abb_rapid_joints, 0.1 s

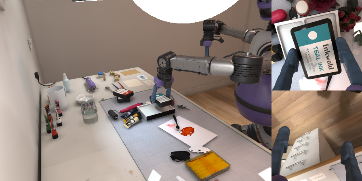R joints 100 29 -80 116 -75 100 -92, 370 -90 160, 0 0 -100, 0 100 0, 100. L joints 111 65 -113 91 -77 71 -18, 542 403 87, 21 -17 -96, -66 -75 -1, 73. Torso joints 83. Camera 278 1312 543, 37 -84 -40, -92 -38 -6
T_ROB_R: MoveAbsJ [100.1,29.3,-79.9,115.8,-75.3,99.6,-91.5], vmax, fine, tool0;
T_ROB_R: g_MoveTo 100.0;
T_ROB_L: MoveAbsJ [111.3,65.0,-112.9,90.8,-76.6,71.3,-18.4], vmax, fine, tool0;
T_ROB_L: g_MoveTo 73.2;
Set_torso [83.1];

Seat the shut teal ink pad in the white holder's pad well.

T_ROB_R: MoveAbsJ [99.9,29.3,-80.0,115.9,-75.5,99.4,-91.5], vmax, fine, tool0;
T_ROB_L: MoveAbsJ [109.2,62.9,-114.3,91.2,-75.7,68.0,-20.8], vmax, fine, tool0;
T_ROB_L: g_MoveTo 63.4;
Set_torso [85.0];
